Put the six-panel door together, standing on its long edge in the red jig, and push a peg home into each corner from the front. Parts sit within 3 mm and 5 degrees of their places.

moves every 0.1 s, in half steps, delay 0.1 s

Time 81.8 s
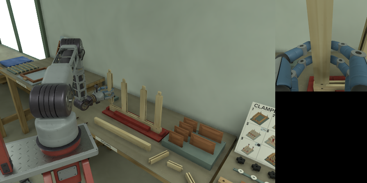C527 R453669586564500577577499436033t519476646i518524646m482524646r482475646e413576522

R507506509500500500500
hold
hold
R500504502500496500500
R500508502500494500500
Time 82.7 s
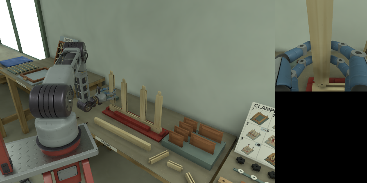C527 R454674587562500578578499438033t519476646i518524646m482524646r482475646e415581523

R500530500
R500524500
hold
R500504500
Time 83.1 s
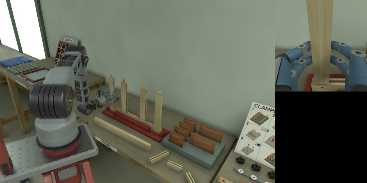C527 R454679587562500578578499438033t519476646i518524646m482524646r482475646e415586524

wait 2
Rt499519493i500472489m500473489r500529488
R500502500500500500500t500507498i500490497m500490497r500511497
Rt500499500i500500501m500500501r500500501
Ri500501500m500501500r500499500
hold
R500502500t500500499i500500499m500500499r500500499
Rt500498500i500502500m500502500r500498500
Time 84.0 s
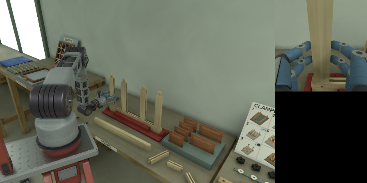C527 R454679587562500578578499438038t519473646i518527646m482527646r482473646e415586524

Rt500497500i500502500m500502500
R496500496r500498500
R483500481i500502500m500502500r500498500
R471500460
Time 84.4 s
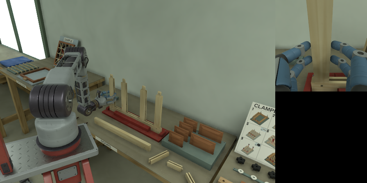C527 R453680585562500578578499438042t519471646i518529646m482529646r482471647e414586524

R464498433498500504500
R472496414495500508500
R506494408491502515500
R546494413486506523500
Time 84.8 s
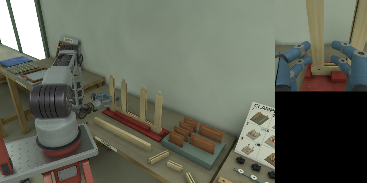C527 R448679569562507578578502438043t519470646i518530646m482530646r482470647e409581523

R572492419486510531500
R577492425488512535500
R581492427487516537500
R583492427487520539500
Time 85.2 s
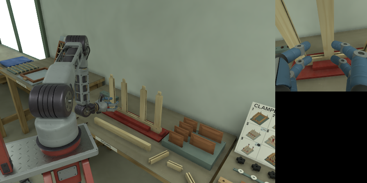C527 R462678554563526573573513432043t519470646i518530646m482530646r482470647e420570521

R583490429489524543500
R585490430491528545500
R585492432493532546500
R587492434495534546500
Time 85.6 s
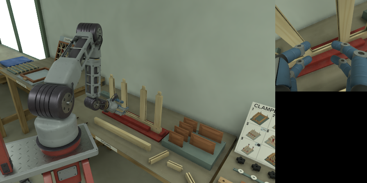C527 R482677537563554556549529418043t519470646i518530646m482530646r482470647e444549510

R587490436497536548500
R589490436497536548500
R588492438497538546500
R590492440497538544500
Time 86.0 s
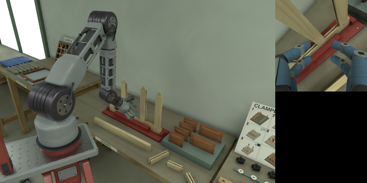C527 R498676524555572542518539410043t519470646i518530646m482530646r482470647e459538498

R592492440497538542500
R596492442497536542500
R596494442495534540500
R596494442493532538500
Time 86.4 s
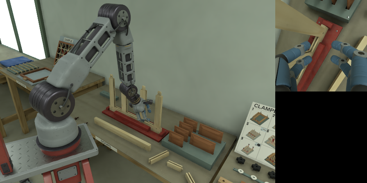C527 R519675510537589526477536410043t519470646i518530646m482530646r482470647e478528476

R596494446492530536500
R596494446490528535500
R596494446488528533500
R598496443484526531500
